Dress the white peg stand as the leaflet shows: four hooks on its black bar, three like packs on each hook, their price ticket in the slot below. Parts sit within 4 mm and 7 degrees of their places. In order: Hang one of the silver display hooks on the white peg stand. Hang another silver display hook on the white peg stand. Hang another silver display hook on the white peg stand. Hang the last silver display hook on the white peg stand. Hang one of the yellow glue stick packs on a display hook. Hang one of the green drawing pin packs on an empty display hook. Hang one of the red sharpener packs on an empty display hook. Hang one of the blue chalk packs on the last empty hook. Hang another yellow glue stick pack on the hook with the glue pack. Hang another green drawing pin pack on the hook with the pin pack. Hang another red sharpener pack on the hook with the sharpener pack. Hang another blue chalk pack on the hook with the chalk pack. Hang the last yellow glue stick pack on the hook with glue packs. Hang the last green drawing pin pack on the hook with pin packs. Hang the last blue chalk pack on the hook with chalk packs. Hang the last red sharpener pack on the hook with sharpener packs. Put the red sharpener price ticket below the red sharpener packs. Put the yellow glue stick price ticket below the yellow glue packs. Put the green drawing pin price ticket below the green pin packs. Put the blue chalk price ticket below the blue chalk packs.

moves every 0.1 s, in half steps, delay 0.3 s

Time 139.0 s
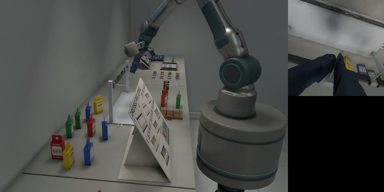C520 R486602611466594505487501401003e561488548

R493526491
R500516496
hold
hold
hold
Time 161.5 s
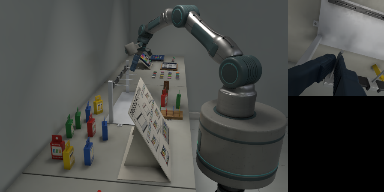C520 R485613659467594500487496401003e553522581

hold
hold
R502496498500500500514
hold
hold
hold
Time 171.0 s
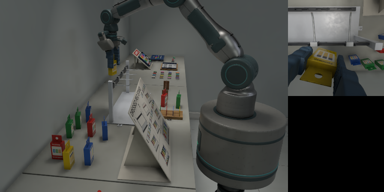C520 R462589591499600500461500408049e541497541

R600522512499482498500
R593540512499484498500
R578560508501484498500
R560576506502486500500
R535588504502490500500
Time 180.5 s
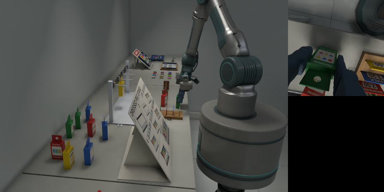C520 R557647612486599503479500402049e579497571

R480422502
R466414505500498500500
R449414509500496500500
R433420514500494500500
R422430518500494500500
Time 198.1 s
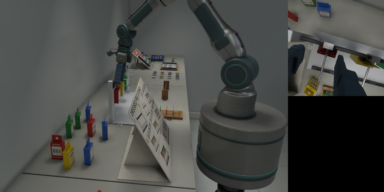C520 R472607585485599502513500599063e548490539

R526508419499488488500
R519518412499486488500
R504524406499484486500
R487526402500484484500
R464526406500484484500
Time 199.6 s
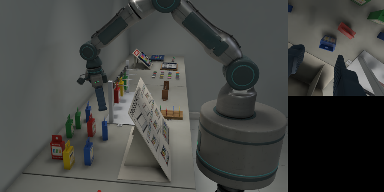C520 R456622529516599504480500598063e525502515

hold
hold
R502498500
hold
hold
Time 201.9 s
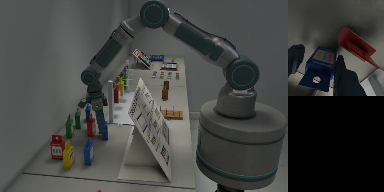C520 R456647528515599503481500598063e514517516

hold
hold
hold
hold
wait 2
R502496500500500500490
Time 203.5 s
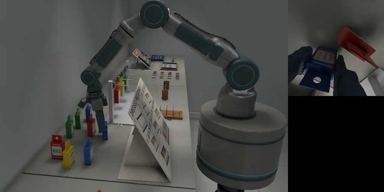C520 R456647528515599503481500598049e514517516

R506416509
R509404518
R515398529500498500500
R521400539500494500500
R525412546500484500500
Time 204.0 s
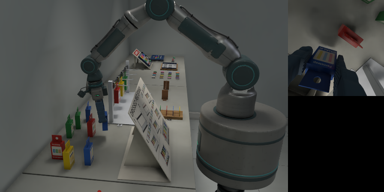C520 R457632529515599503481500598049e521508516

R524428550500474498500
R523444547501466498500
R521454545501462498500
R522460543500462500500
R522464546500462500500
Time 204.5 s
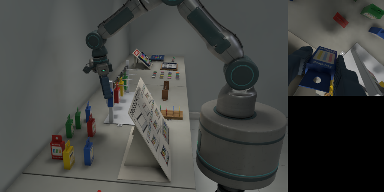C520 R462608539514599505470500595049e533496519

R523468548502462501500
R523472547503464499500
R523474549501464498500
R525476550500462500500
R526478550500462500500
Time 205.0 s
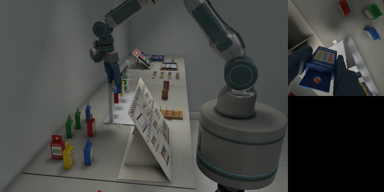C520 R467598552511599509438500578049e541490522

R526478551500462500500
R524482552502462499500
R524484551502464499500
R523486551500464500500
R524486553500462500500
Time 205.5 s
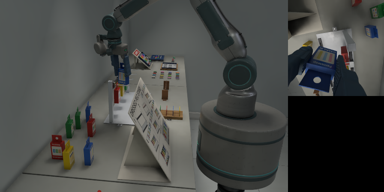C520 R473593566507599512414500552049e547486525

R526490552502462499500
R526492551502462501500
R526494552500462500500
R526496551500464500500
R524500551502464500500
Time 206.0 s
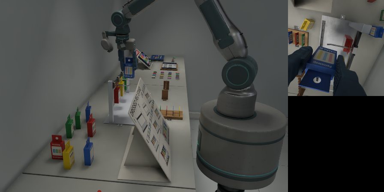C520 R479590580503599514402500519049e553484530

R525502551502462500500
R525504551500462500500
R526506551500462500500
R525508549502462500500
R524510548503464499500
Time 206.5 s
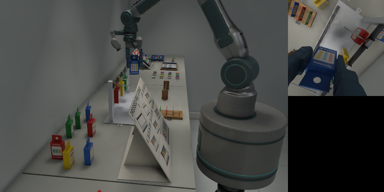C520 R486590595497599514401499483049e557484535

R525512549503464499500
R524514547500462500500
R524516546500462500500
R524518546500462500500
R525518546503462500500
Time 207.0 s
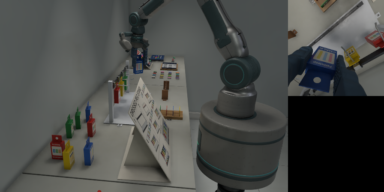C520 R492593609492599513413500450049e559486542

R523520546503462500500
R523520545500462500500
R524522545500464500500
R525522546502464499500
R525520546503462501500
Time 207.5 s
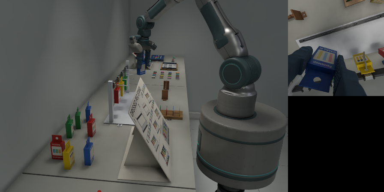C520 R498599622488599509437499422049e560490552

R523522546502462499500
R525522550502464499500
R527526554500468500500
R529528556501474502500
R522534551502484500500
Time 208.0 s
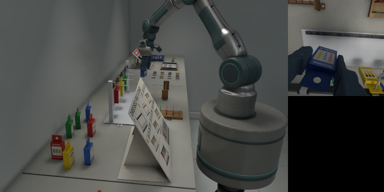C520 R504606635486599504468499405049e560497562

R510536541502494500500
R497534523
R491526509
R492512501
R498502498
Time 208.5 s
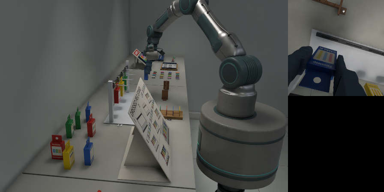C520 R510615650485599501488499401049e561508574

hold
hold
hold
hold
R501496496
R501494494
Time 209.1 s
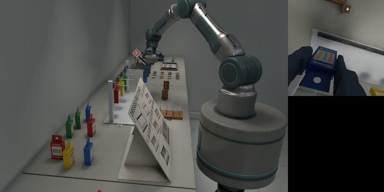C520 R508619651485599501487499401049e559511576

hold
hold
hold
R486502500500498500500
R472504501
R464508502
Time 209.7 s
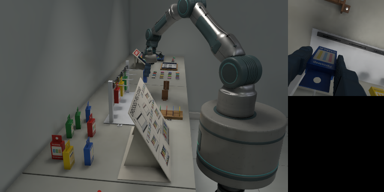C520 R508619651485599501487499401049e559511576

R466506502
R472506501
R480506500500500502500
R484504500
R484504500
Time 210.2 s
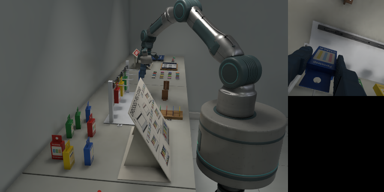C520 R500621652486599501488499401049e555516577

R478504501
R470502501
R462500500
R458498503
R456496503
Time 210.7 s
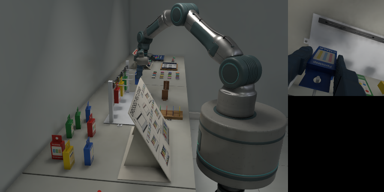C520 R494623653485599501488499401049e552520578

R458496503
R468498500
R478500499
R490498499
R498496498
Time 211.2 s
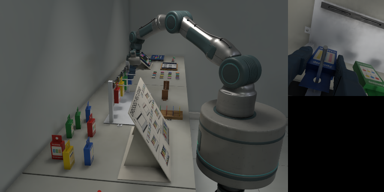C520 R483624654485599501488499401049e546529580

hold
hold
R502496496500500500514
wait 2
R502498498
hold
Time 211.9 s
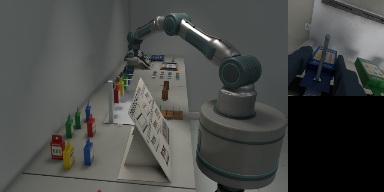C520 R480624654485599501488499401049e544532580

hold
hold
hold
R501484494
R501468492
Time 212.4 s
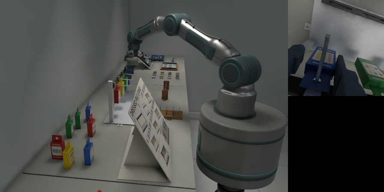C520 R480624654485599501488499401063e544532580

R501448492
R503434494
R503416492
R502402486
R503394473
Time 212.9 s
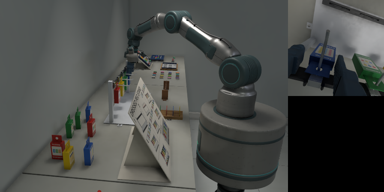C520 R480618654485599501488499401063e545529579

R503394459
R503402441
R501414425
R502436409
R504456397
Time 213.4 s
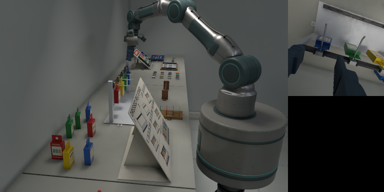C520 R481591647485599501488499401063e548516572

R503478389
R503494387
R503510387
R503518389
R503524389
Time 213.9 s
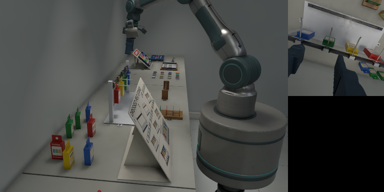C520 R481579621485599501488500401063e554495554

R503526389
R503526389
R499526391
R495528392500498500500
R491528390
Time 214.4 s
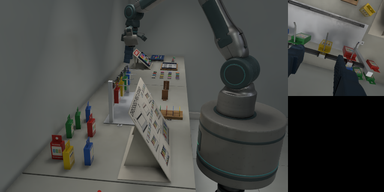C520 R481585592485599501488500401063e559484538

R487526389
R484526391
R480528394
R476526394
R470526395
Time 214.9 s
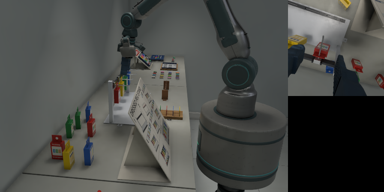C520 R478593563485599502489500401063e560479525

R466526395
R462526398
R459524400
R457524400
R455524400
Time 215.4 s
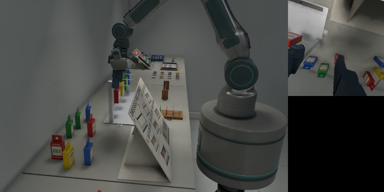C520 R471600537486599502489501401063e555480516

R455524402
R455524402
R455524402
R455524402
R455524402
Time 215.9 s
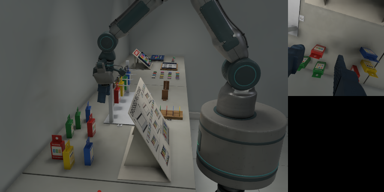C520 R458608508486599502489501401063e544486506

R455524402
R455524402
R455522406
R460520416
R466520427
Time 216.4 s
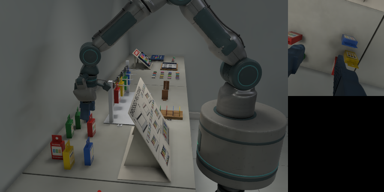C520 R446615483486599502489501401063e532495493

R473524443
R481528456
R489530475
R497528490
R502516500
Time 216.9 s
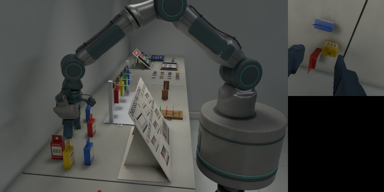C520 R435623460486599502489501401063e523508482

R502504502
hold
hold
hold
hold
R505496506
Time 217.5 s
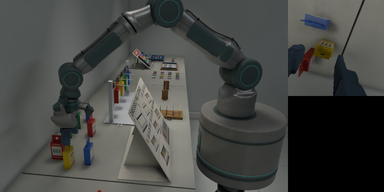C520 R434628458485599502489500401063e520512480

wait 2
R502498502
hold
R502498502
R502510504
R501528508500498502500
R501542508
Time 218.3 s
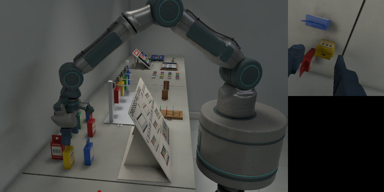C520 R434628459485599502489500401063e520512480

R502548504
R502550500
R502548500
R502538504
R503526508
